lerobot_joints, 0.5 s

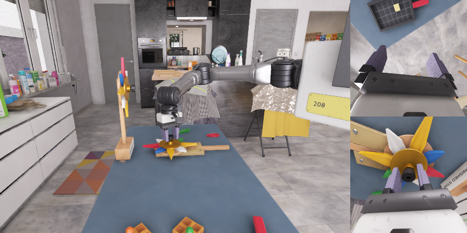R joints 83 72 -94 104 -93 79 -60, 472 -428 829, 0 5 -100, 100 3 1, 38. L joints 87 54 -63 110 -79 96 -10, 488 235 1048, 10 -30 -95, -93 -37 2, 94. Torso joints 220. Base. Camera 857 248 1159, -49 -82 -30, -85 52 -1
{"right_j1.pos": 83.4, "right_j2.pos": 72.0, "right_j3.pos": -94.2, "right_j4.pos": 103.9, "right_j5.pos": -92.5, "right_j6.pos": 78.7, "right_j7.pos": -59.7, "right_grip.pos": 40, "left_j1.pos": 86.6, "left_j2.pos": 53.7, "left_j3.pos": -62.6, "left_j4.pos": 110.2, "left_j5.pos": -78.8, "left_j6.pos": 95.9, "left_j7.pos": -9.8, "left_grip.pos": 100, "t1.pos": 220.0, "forward.pos": 0.0, "left.pos": 0.0, "turn_left.pos": 0.0}

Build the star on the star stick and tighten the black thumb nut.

{"right_j1.pos": 82.9, "right_j2.pos": 71.5, "right_j3.pos": -93.6, "right_j4.pos": 104.2, "right_j5.pos": -94.6, "right_j6.pos": 80.4, "right_j7.pos": -94.3, "right_grip.pos": 40, "left_j1.pos": 86.6, "left_j2.pos": 53.7, "left_j3.pos": -62.6, "left_j4.pos": 110.2, "left_j5.pos": -78.8, "left_j6.pos": 95.9, "left_j7.pos": -9.8, "left_grip.pos": 100, "t1.pos": 220.0, "forward.pos": -0.1, "left.pos": 0.1, "turn_left.pos": 0.0}
